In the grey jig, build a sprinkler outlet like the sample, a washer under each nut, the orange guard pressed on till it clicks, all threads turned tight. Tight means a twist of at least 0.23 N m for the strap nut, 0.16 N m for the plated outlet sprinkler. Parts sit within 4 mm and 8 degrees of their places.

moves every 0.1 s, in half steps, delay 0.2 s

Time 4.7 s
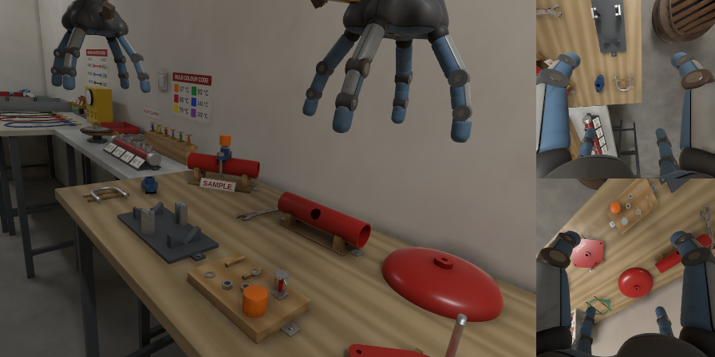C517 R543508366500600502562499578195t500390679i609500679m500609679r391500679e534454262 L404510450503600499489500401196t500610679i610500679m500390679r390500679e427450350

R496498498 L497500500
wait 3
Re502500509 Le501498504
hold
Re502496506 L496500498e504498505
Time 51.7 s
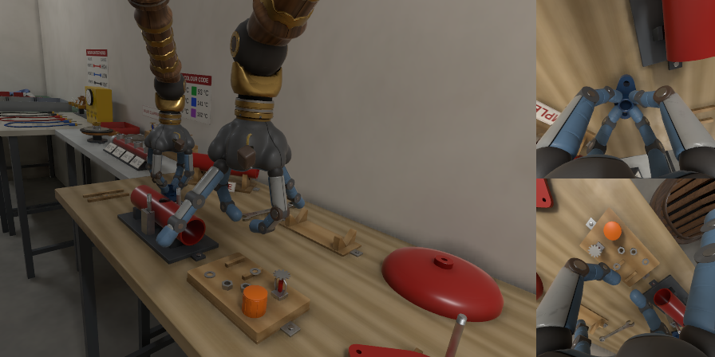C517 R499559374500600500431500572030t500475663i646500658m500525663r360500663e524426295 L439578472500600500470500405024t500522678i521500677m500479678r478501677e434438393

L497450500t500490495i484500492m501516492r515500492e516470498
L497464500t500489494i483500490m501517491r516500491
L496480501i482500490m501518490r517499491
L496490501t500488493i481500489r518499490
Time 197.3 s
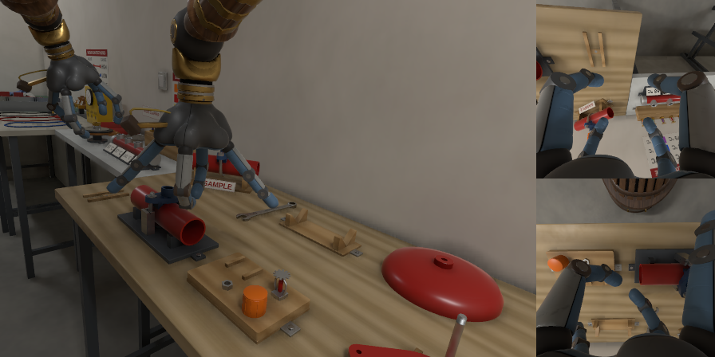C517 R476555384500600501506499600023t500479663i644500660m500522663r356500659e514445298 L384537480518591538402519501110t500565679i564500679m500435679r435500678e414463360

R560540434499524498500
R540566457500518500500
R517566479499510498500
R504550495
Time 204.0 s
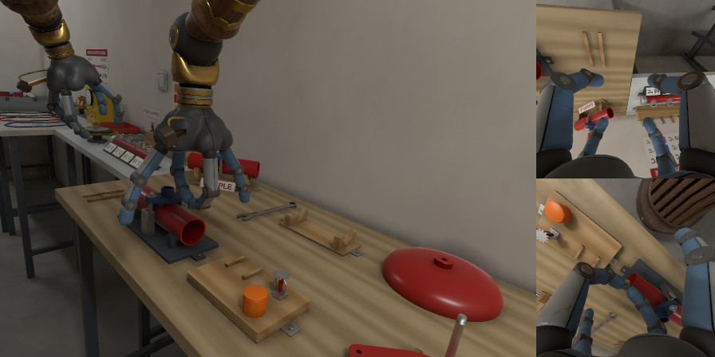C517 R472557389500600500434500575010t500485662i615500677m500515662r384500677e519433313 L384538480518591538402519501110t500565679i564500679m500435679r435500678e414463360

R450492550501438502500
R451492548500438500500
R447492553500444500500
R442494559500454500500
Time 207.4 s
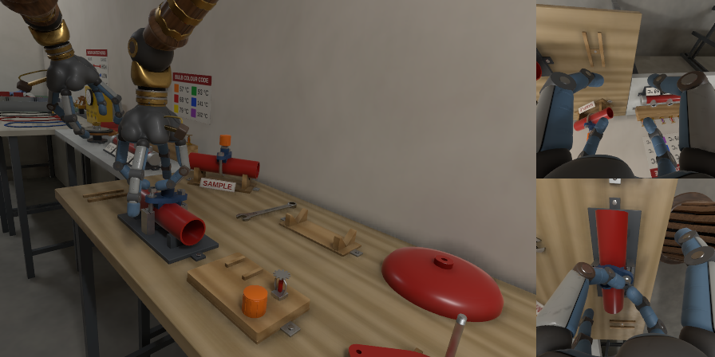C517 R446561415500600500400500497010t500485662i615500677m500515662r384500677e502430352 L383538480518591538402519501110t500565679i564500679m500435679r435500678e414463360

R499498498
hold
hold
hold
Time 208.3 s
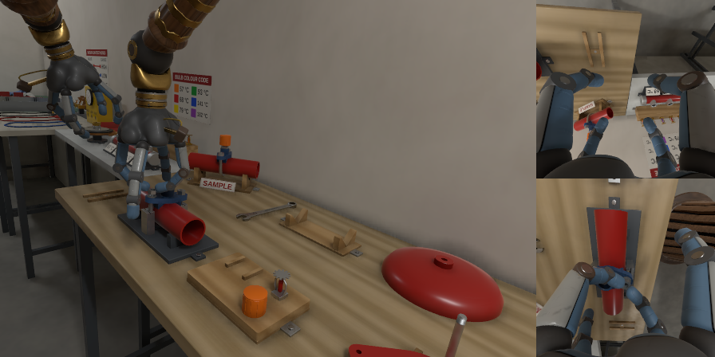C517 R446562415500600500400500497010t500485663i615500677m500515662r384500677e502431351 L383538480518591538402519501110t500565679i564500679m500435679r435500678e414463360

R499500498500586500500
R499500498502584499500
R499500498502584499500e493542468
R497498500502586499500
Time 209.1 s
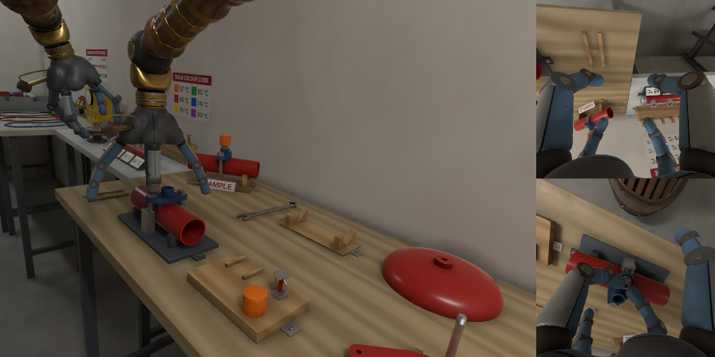C517 R446562415500600499469501595010t500485662i615500677m501515663r384500677e499449337 L384538480518591538402519501110t500565679i564500679m500435679r435500678e414463360

hold
hold
hold
hold
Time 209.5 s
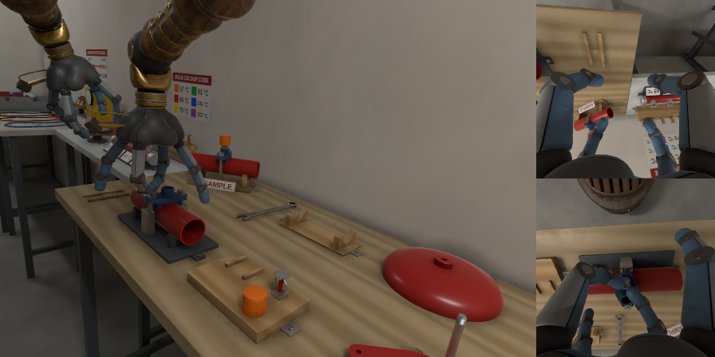C517 R446562415500600500508500600010t500485662i615500677m501515663r384500677e496455332 L383538480518591538402519501110t500565679i564500679m500435679r435500678e414463360

R499498498500502500500t500505497m499492495
R499500498500494500500t500502499m500497498
R496502498500454500500t500499500m500501500e511472524
R496504498500412500500t500498500
R498502497500396500500t500497500m500503500e518446547
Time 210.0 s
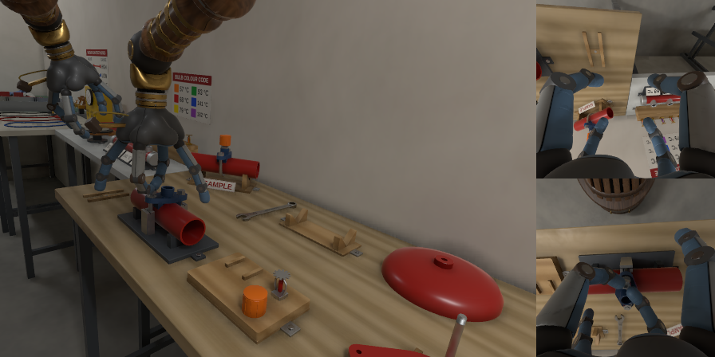C517 R446562415500600500506500600010t500485662i615500677m500515663r384500677e497455332 L383538480518591538402519501110t500565679i564500679m500435679r435500678e414463360

R498500497500394500500m501503500
R500498497498396501500t500496500i504500498m501505500r496500498
R500498497498398501500t500497500e507448545
R500498497500400500500i515500492r485500492
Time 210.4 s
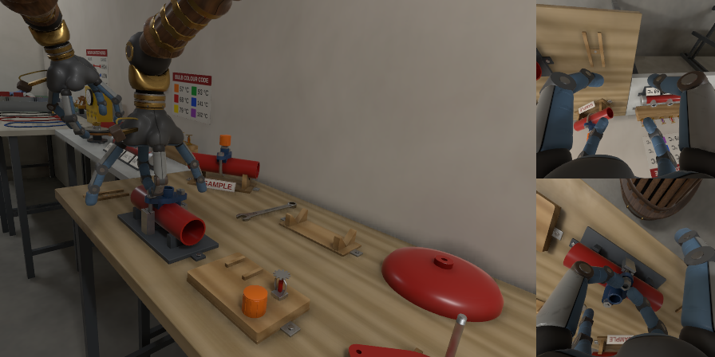C517 R446563415501600500436500577016t500482662i615500677m500518663r384500677e501444341 L383538480518591538402519501110t500565679i564500679m500435679r435500678e414463360

R500498497500404500500i519500489m499501500r483500490
R499498498498434501500t500499500r484500490e497468530
R499498498498472501500i514500490r485500489
R499498498500492500500i511500492r489500491
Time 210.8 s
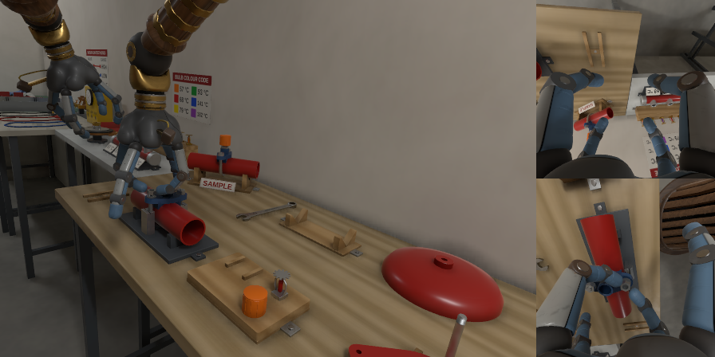C517 R446563414500600500401500510022t500480662i629500670m501522663r371500670e502433350 L383538480518591538402519501110t500565679i564500679m500435679r435500678e414463360

Rr492500494
Ri504500497
hold
Rt500501500i501500499m500499500r499500499
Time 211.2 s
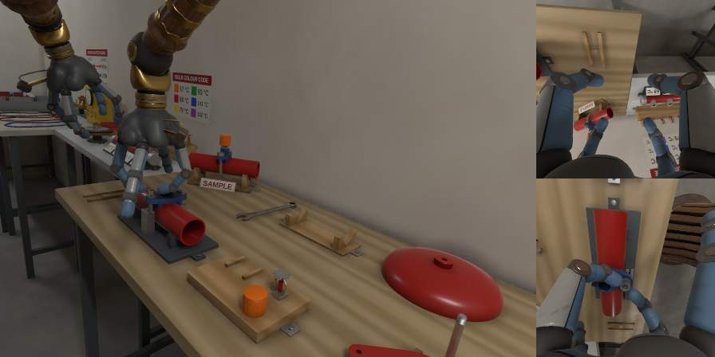C517 R446563415500600500400500496023t500479662i644500659m500521663r356500659e502431352 L383538480518591538402519501110t500565679i564500679m500435679r435500678e414463360

Rt500504500m500495500
R496500498500498500500t500504500
Rt500504500m500495500
R499500498500502500500m500498500
Rt500502498i498500502m500496497r502500502
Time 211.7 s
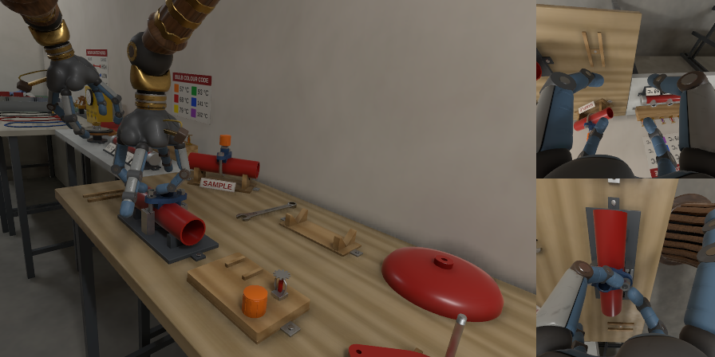C517 R446563414500600500400500496015t500482662i646500657m500517663r354500657e502431352 L383538480518591538402519501110t500565679i564500679m500435679r435500678e414463360

R499498498500504500500t500502498i494500505m500495496r506500505
R498500497500536500500t500503498i493500506m500494496r507500506
R496500498502576499500i492500506m500495497r507500506
R496502498500598497500t500504498i492500506m499495497r507500506e496546465
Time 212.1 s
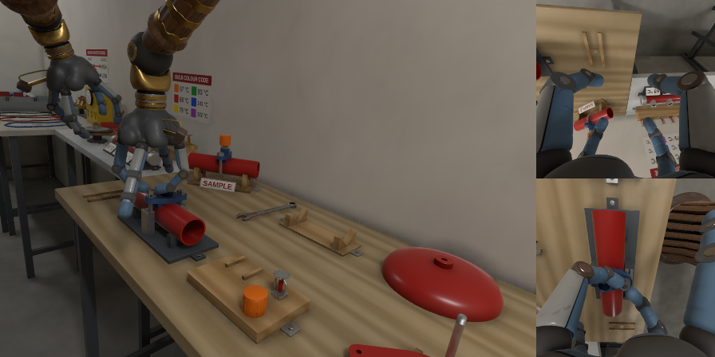C517 R446563415500600500400500502013t500483662i642500660m500516662r357500660e502431352 L383538480518591538402519501110t500565679i564500679m500435679r435500678e414463360

R496502498500604500500i492500506m498495497r506500504
R494502499500602500500t500502499i494500504m498497499r502500501e488552461
R496502501502602499500
R496502501502604499500i500499500r502500501e481554462
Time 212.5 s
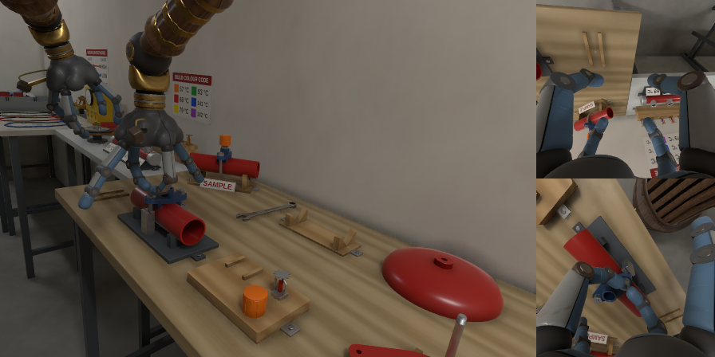C517 R445563414500600500428500570011t500484662i633500668m501515661r366500667e501441344 L383538480518591538402519501110t500565679i564500679m500435679r435500678e414463360

R497502500500606500500
R497502500500582500500
R497502500500538497500i501501499r500500501
R499502498
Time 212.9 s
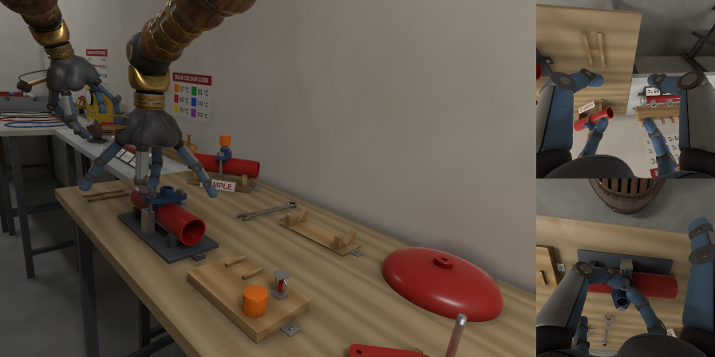C517 R445563415499600499498501600011t500484662i632499668m500515662r367500668e497453334 L383538480518591538402519501110t500565679i564500679m500435679r435500678e414463360

hold
R499502498500498500500r496500497
hold
R499498498500500500500
hold
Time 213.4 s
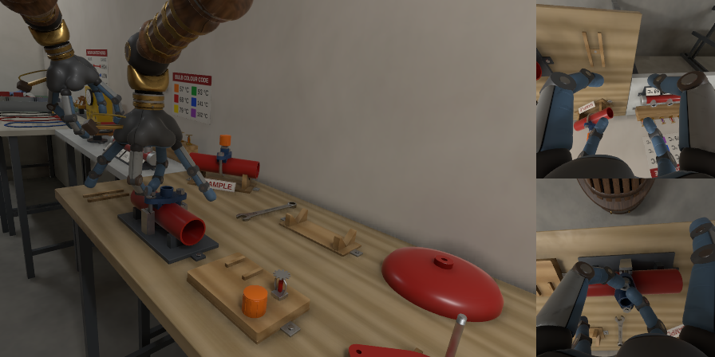C517 R445563415500600499508501600011t500484662i633500667m500515662r366500667e496456332 L383538480518591538402519501110t500565679i564500679m500435679r435500678e414463360

hold
Rt500503498i499500501m500496497
R497500500t500502499m500497499
R497502500t500501500i499500500m500499500
R499502498500482500500t500499500i500500499m500501500
R498502497500440500500t500498500i501500499m500502500
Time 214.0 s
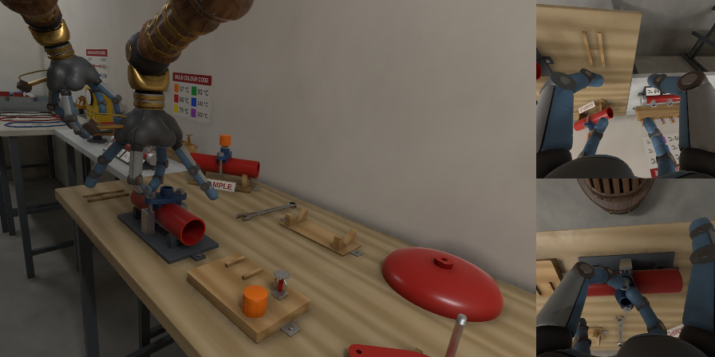C517 R445563415500600499508501600011t500484662i632500668m500515662r362500665e496456332 L383538480518591538402519501110t500565679i564500679m500435679r435500678e414463360

R499502498500406500500t500497500m500503500e520450540
R499500498500394500500t500497500m500503500
R500498497498394501500t500497500m500503500e517444545
R499498496498396501500
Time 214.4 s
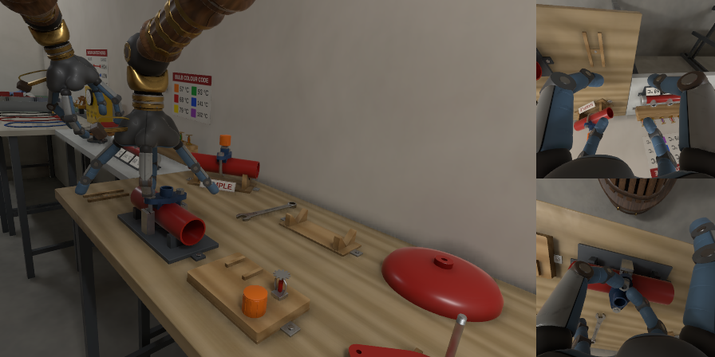C517 R445563415501600500467500594015t500482662i633500667m499517662r362500665e498450337 L383538480518591538402519501110t500565679i564500679m500435679r435500678e414463360

R500496497500396500500i506500496m500502500r496500497e508446544
R499496498498398501500i508500494m500502501r494500495
R499498498498412501500t500499501i509500494
R499500498500448500500i507500495r495500495
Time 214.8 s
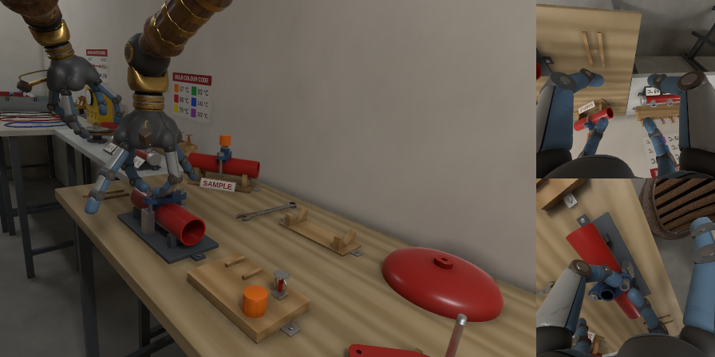C517 R445563414501600500408501540020t500479662i634500666m499519662r362500664e501438347 L384538480518591538402519501110t500565679i564500679m500435679r435500678e414463360

R499498498500482500500i505500496
Rr497500497
R500498497500500500500i502500498r497500497
Rr497500497e498496504
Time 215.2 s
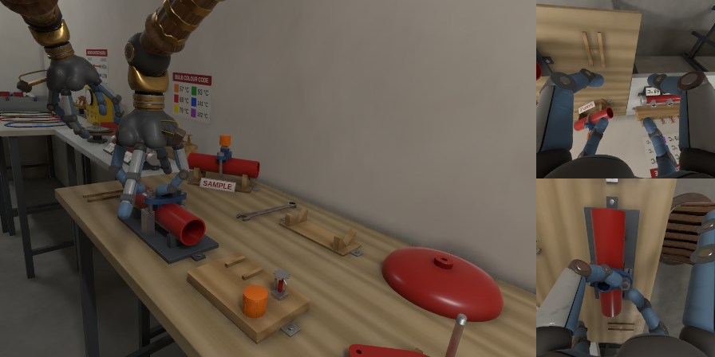C517 R445563414500600500400500497022t500479663i644500659m499521662r358500661e501432351 L383538480518591538402519501110t500565679i564500679m500435679r435500678e414463360

Ri503500497r497500497
Rr497500497
Rt500504500i502500498m501497500r494500494
R500498497t500505500m501495500r493500494
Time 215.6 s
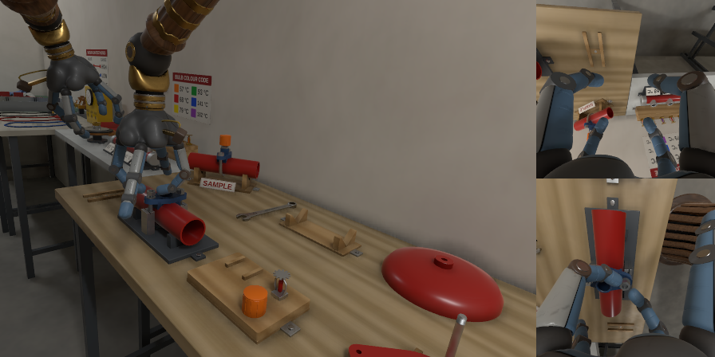C517 R446563414500600500400500497022t500479663i644500660m499521663r360500663e501432352 L384538480518591538402519501110t500565679i564500679m500435679r435500678e414463360

Rt500505500
R500500497t500504500m500495500
Rt500502499m500498498r498500498
Rt500502497i500499500m500495496r502500502
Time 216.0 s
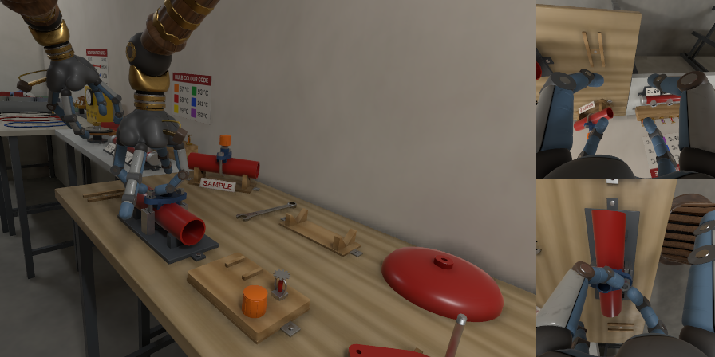C517 R446563414500600500400500497014t500484663i643500661m500517663r355500659e501432352 L383538480518591538402519501110t500565679i564500679m500435679r435500678e414463360

R499500498500514500500i498500501r504500504
R498500497500552500500t500503498i498500502m500494496r504500503
R496500498500588500500t500504498i498500501m499493496r504500503e497542467
R496500498502602499500t500505498i499500500m499492496r505500504
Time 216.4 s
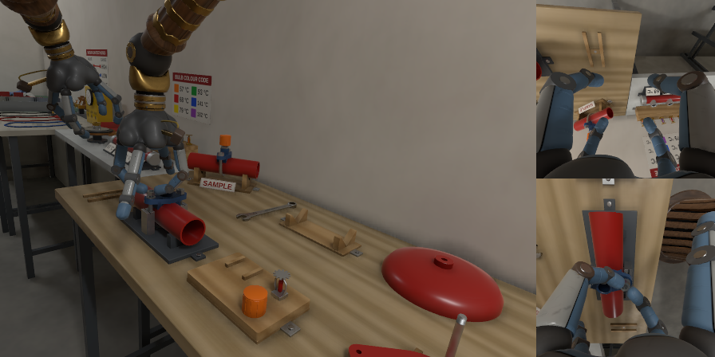C517 R446563414500600499400500507013t500484662i639500664m501517663r358500661e502432351 L383538480518591538402519501110t500565679i564500679m500435679r435500678e414463360

R497500500502602499500i499500501m499491495r507500505e491550462
R497502500500602500500t500506497i501500499m499491494r507500505
R496502501500602500500t500506496i501500499m499490493r506500504e484554462
R496502501500604497500m499489492r507500504
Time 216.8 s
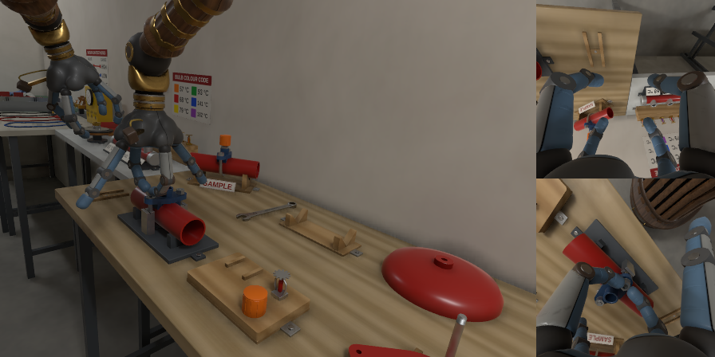C517 R445563414500600499434500575013t500484663i634500668m501517663r365500667e501442342 L383538480518591538402519501110t500565679i564500679m500435679r435500678e414463360

R496502501500602497500t500507495i500500499m499488491r507500504e475554461
R497502500502566499500i501500499m498487491r507500504
R498502501502522499500t500508495i501500499m498486490r508500504
Ri502500499r508500504
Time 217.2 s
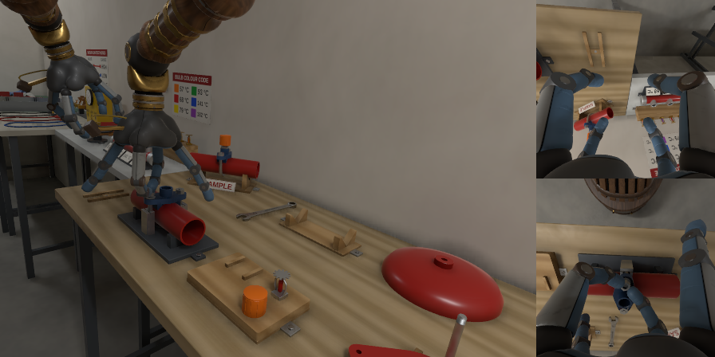C517 R445563414500600499503501600013t500485663i629500671m501517663r373500671e497454333 L384538480518591538402519501110t500565679i564500679m500435679r435500678e414463360

Rr507500503
R499500498500500500500
hold
hold
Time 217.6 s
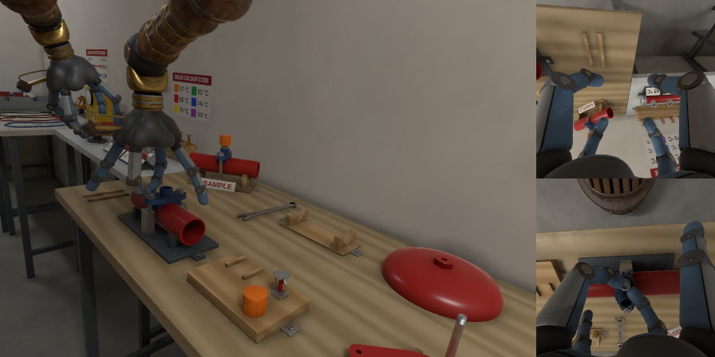C517 R445563414500600499508501600013t500485663i628500672m501517663r382500676e496456332 L383538480518591538402519501110t500565679i564500679m500435679r435500678e414463360

hold
R499498498500500500500
hold
Rr501500501
hold
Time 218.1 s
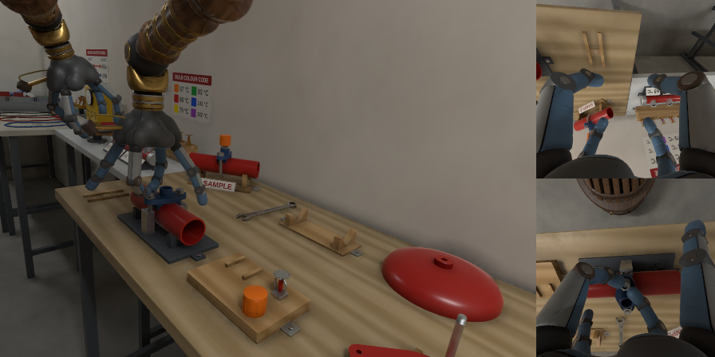C517 R445563414500600499509501600012t500485663i629500671m500517664r383500676e496456332 L383538480518591538402519501110t500565679i564500679m500435679r435500678e414463360

hold
R498500501t500504497i501500500m500493495
R498502501502492499500t500499500m500499500r499500499
R500502500502452499500m500501500
R500500497500412500500t500498500i500500501m500502500e521452537
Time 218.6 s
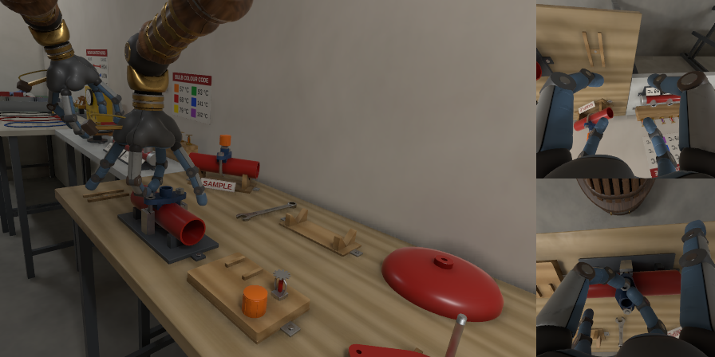C517 R445563414500600499509501600012t500485663i629500671m500517663r384500677e496456332 L383538480518591538402519501110t500565679i564500679m500435679r435500678e414463360

R502500499498396501500t500498500i500500501m500503500
R500498500498392501500t500497500i499500501m500504500e518444547
R498498497501394502500t500496500i507500495r488500494
R498496497501396502500i511500492r481500490e510446543
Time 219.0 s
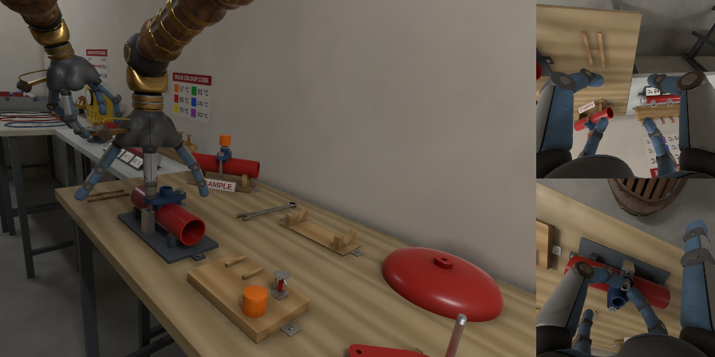C517 R445564414501600499454501589016t500483663i629500671m500518663r383500676e499448338 L384538480518591538402519501110t500565679i564500679m500435679r435500678e414463360

R500496497498398501500i512500491r480500488
R500498497497404500500i507500494r485500489
R499500498500436500500i506500494r490500492e499470526
R499498498500474500500i505500496r493500494
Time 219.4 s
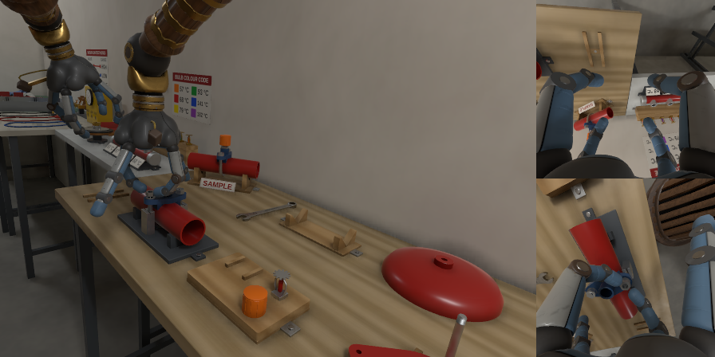C517 R445563414500600500404500527023t500479663i638500664m500521663r366500667e502436348 L383538480518591538402519501110t500565679i564500679m500435679r435500678e414463360

R499498498500494500500i508500493
Ri508500493r498500498
Ri505500496
Ri502500498
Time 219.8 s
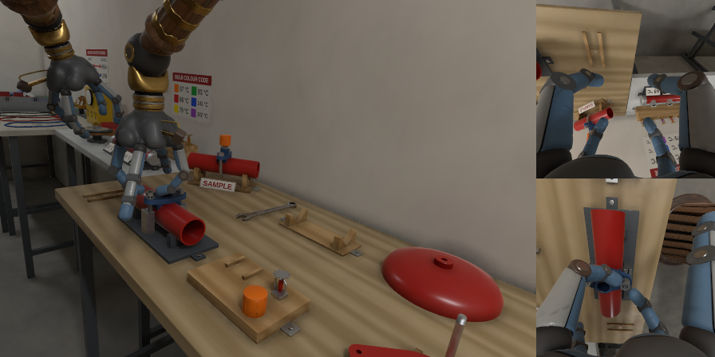C517 R445564414500600500400500497023t500479663i642500661m500521663r355500659e501432352 L383538480518591538402519501110t500565679i564500679m500435679r435500678e414463360

Rt500502500m500497500
Rt500505500m500494500
R498500497500498500500t500505500m500494499
Rt500505500m500495499
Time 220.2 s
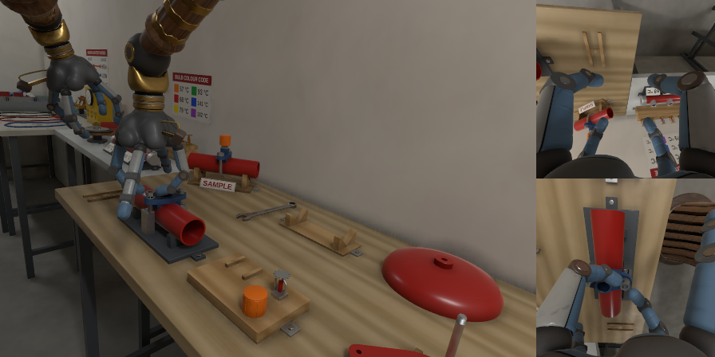C517 R445564414500600500400500497022t500479663i646500657m500521663r355500658e501432352 L383538480518591538402519501110t500565679i564500679m500435679r435500678e414463360

R499498498500502500500t500502498i499500501m500496497r501500501
Rt500503497i495500504m501495496r505500504
R499500498500504500500t500503497i493500506m501494496r506500505
R499500498500540500500i493500506r507500505
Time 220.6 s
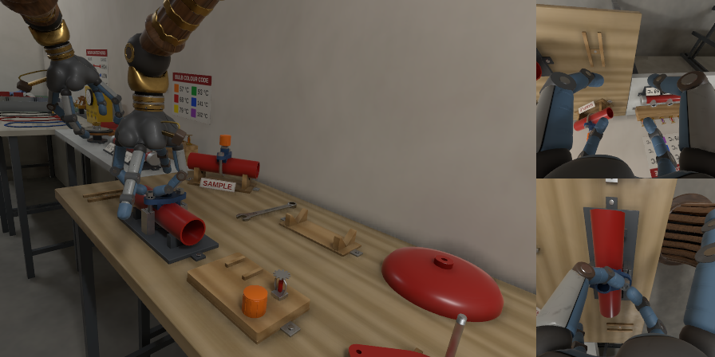C517 R445564414500600500400500497012t500484663i646500657m500516663r355500658e501432351 L383538480518591538402519501110t500565679i564500679m500435679r435500678e414463360

R496500498500582500500t500504498i492500506m500494497r506500505e499538468
R496500498500598500500r506500505
R496500498502602499500i495500503r505500504
R496500501500604497500i495500503m498494497r506500504e488552461
